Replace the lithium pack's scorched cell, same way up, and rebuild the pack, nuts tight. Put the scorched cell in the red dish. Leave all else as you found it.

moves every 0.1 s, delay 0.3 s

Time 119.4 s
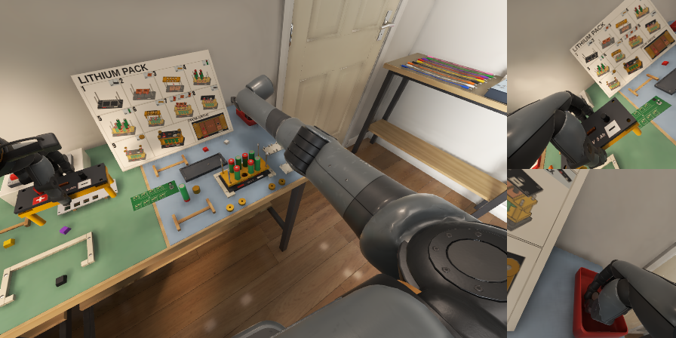C547 R495619444493599514486485598000t517540621i524553622m506545563r486543557e531570329 L406580316499600501552501414055t517490624i527419625m506419624r486457556e380520214

R500501500t499483502i501514502r500499506
Rt499484502m500500505r500499505
Rt499487501m500500502 Lt501477497
Rt499489501
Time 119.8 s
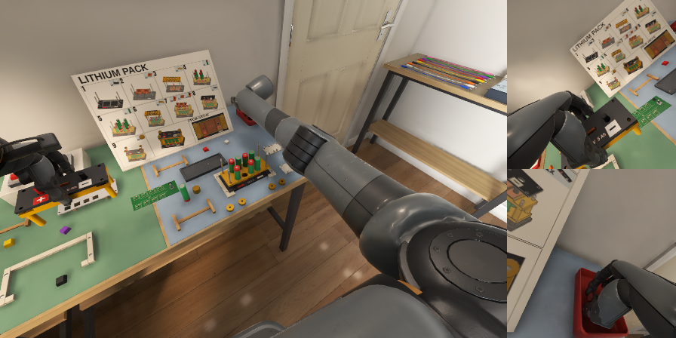C547 R495618445493599514486485598006t517532622i525565624m506544571r487541563e530569329 L406580316499600501552501414055t518490624i527419625m506420624r486457556e380521214

Rt500490501m500500501
hold
hold
Rt499493501
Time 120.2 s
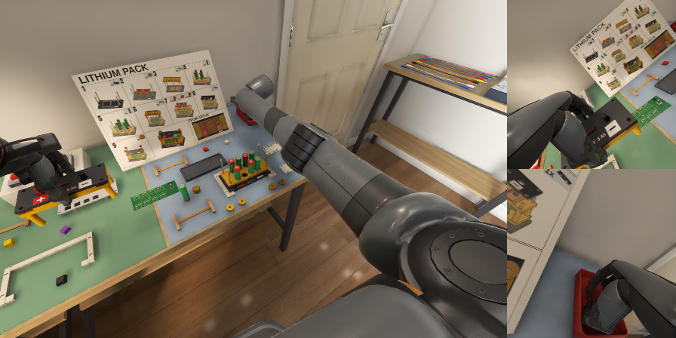C547 R495618445493599514486485598017t517523623i526569625m506544574r487540567e529568329 L406580316499600501552501414055t517490624i527419625m506419624r486457556e380521214

Rt499494501
Rt499495501
hold
Rt500497501
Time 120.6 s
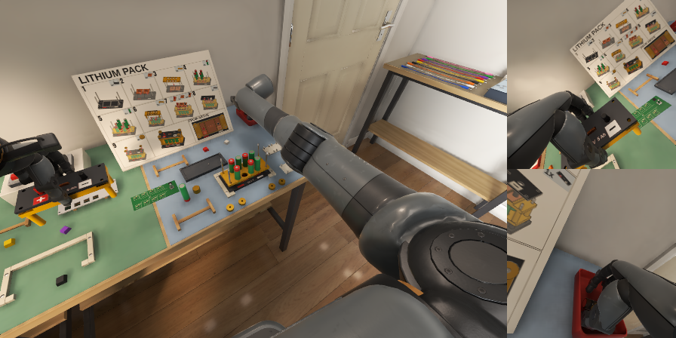C547 R495618445493599514486485598020t517520623i526569625m506544575r487540567e529568329 L406580316499600501552501414055t517490624i527419625m506419624r486457556e380521214

Rt500498501
Rt500499500
Rt500499500
Rt500501500
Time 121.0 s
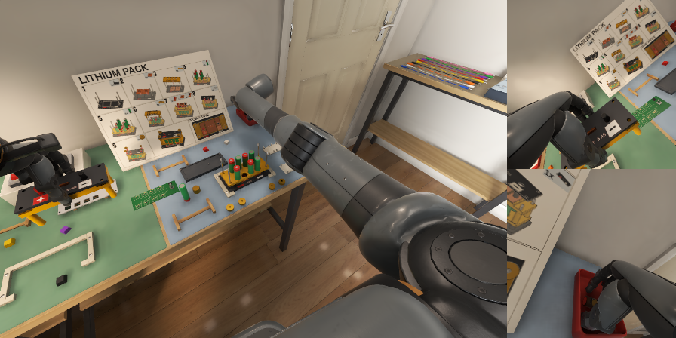C547 R495618445493599514486485598021t516519624i526569625m506544575r487540567e529568329 L406580316499600501552501414055t517490624i527419625m506419624r486457556e380521214

Lt500477497
R501500500
R501486500t500502500
R501469501500500501500t500502500
